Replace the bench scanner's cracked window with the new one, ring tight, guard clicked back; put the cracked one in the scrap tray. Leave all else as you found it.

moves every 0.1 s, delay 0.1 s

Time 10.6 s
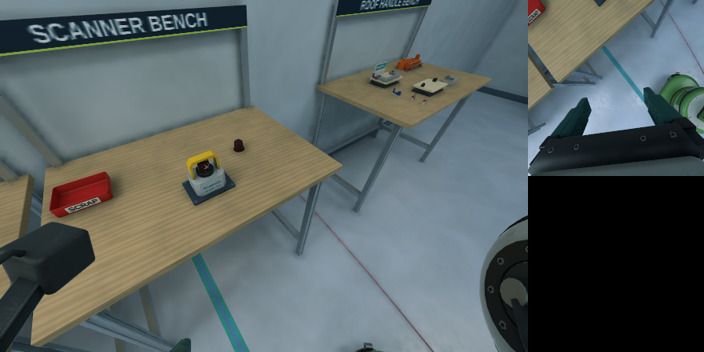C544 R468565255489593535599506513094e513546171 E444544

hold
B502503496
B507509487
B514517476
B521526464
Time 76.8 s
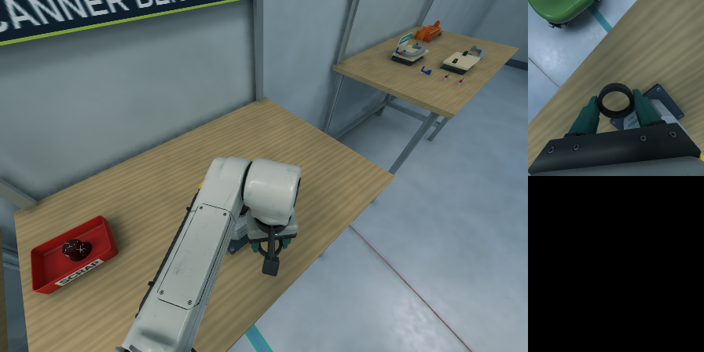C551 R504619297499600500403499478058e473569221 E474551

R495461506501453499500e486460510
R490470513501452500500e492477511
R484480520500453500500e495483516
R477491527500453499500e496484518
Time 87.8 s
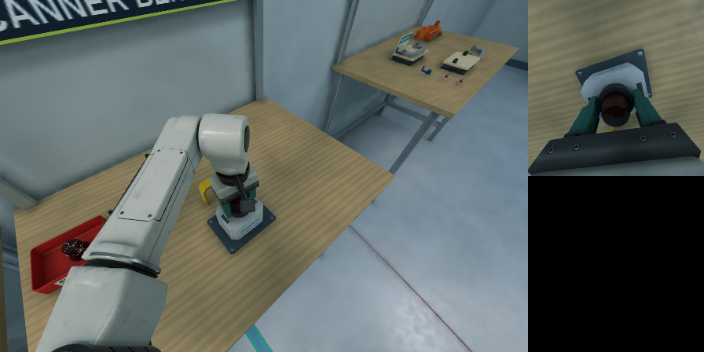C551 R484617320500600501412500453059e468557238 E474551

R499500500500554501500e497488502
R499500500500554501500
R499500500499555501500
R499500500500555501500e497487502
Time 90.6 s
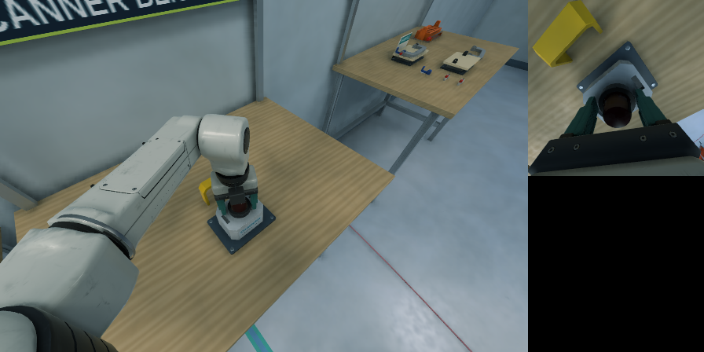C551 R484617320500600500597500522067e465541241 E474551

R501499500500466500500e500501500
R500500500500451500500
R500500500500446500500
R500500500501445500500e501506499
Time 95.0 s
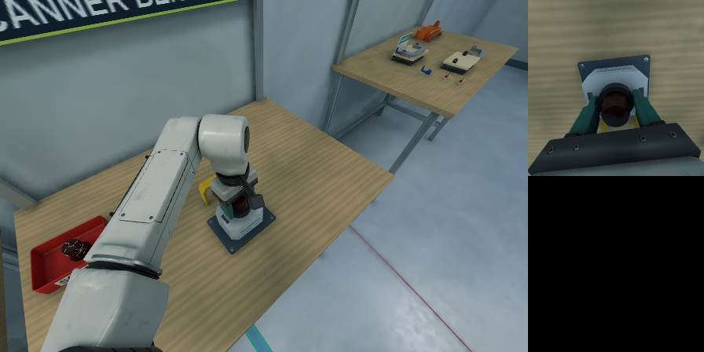C551 R484617320500600501423501436057e468557238 E474551

R500500500499555501500
R500500500500555501500
R499500500500555501500e497488501
R499500500500555501500
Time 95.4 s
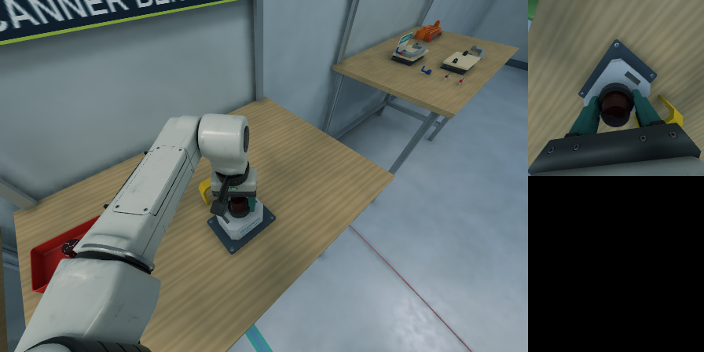C551 R484617320500600500401500511057e467553239 E474551

R499500500500555501500
R499500500500555501500e498490502
R499501500500555501500
R499501500500554501500e498489502
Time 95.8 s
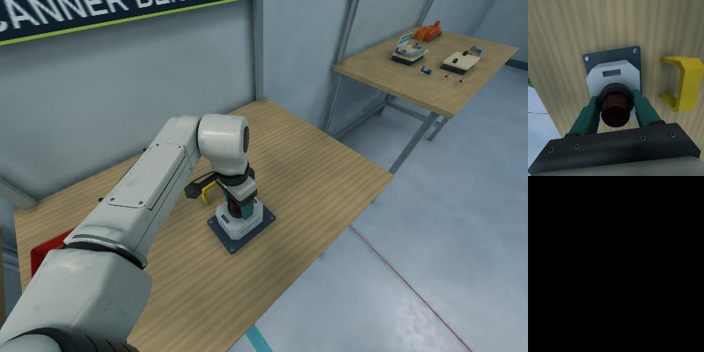C551 R484617320500600500439500579057e466549240 E474551

R499501500500554501500
R499501500500555501500
R499501500500555501500e499492503
R499501500500555501500
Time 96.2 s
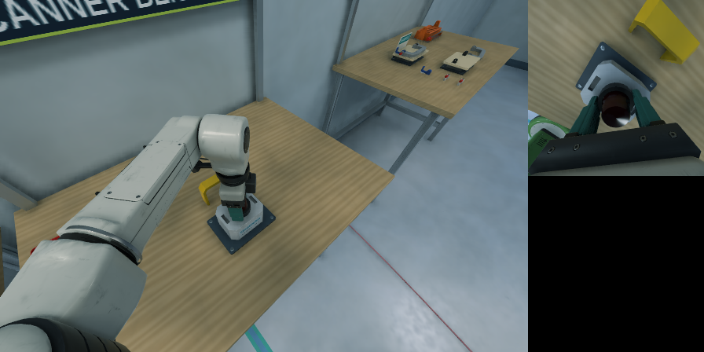C551 R484617320500600500514500599057e465545240 E474551

R499501500500555501500
R499501500500555501500e499492502
R499501500500555501500
R499501500500551501500
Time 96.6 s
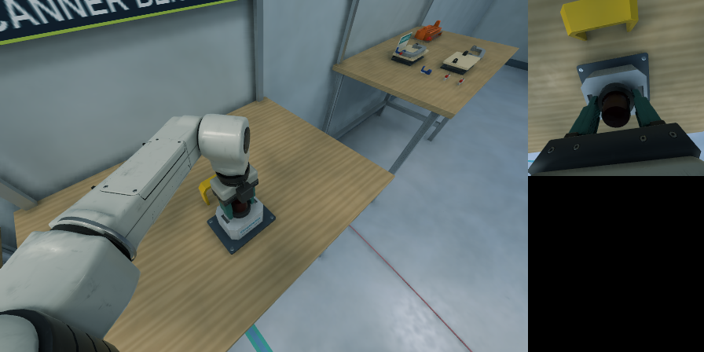C551 R484617320500600500581500558057e465542241 E474551

R499501500500533501500e501504501
hold
hold
hold
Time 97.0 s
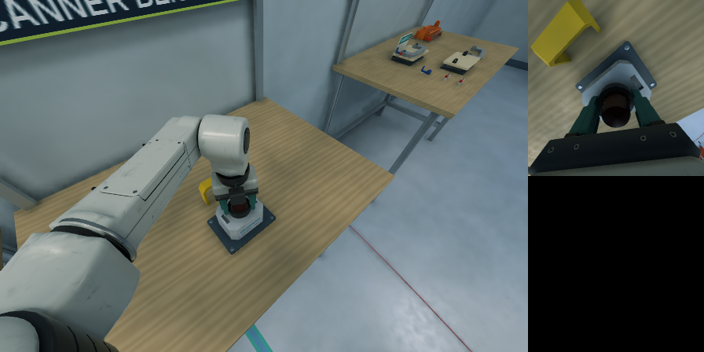C551 R484617320500600500597500522057e465542241 E474551

R499501500500500501514
R499501500500500501510
hold
hold
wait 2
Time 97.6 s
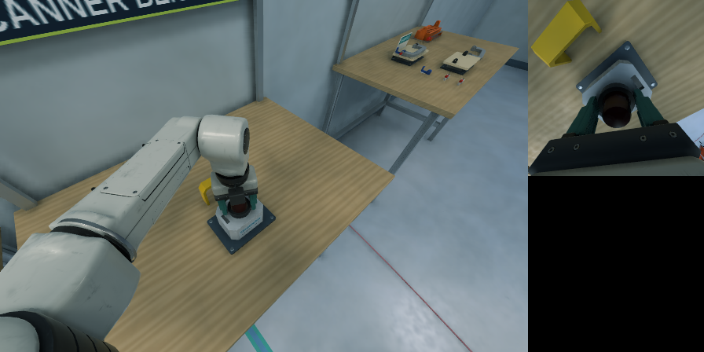C551 R484617320500600500598500522067e465542241 E474551

R501499500500487500500
R500499500500466500500
R500500500500451500500e501506500
R500500500500446500500
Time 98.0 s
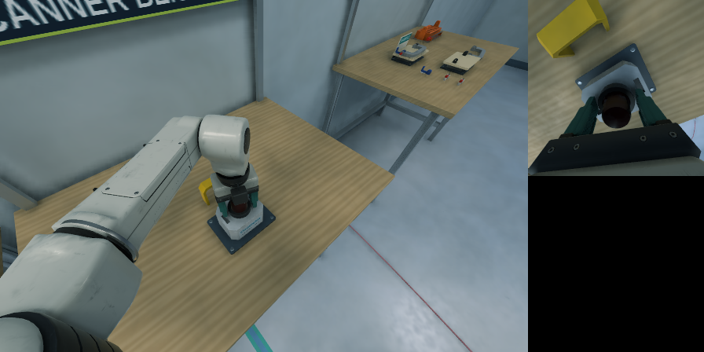C551 R484617320500600500590500543067e465543241 E474551

R500499500501445500500
R500500500501445500500e501507498
R500500500500446500500
R501499500500446500500
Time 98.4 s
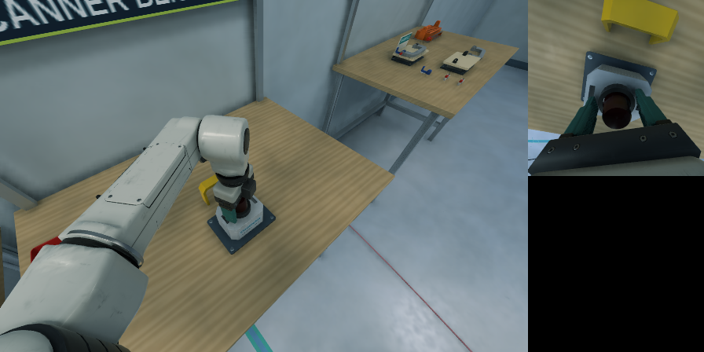C551 R484617320500600501532500595067e465546240 E474551

R501499500500445500500e502509500
R500500500500445500500
R500500500500445500500e502508499
R500500499500445500500
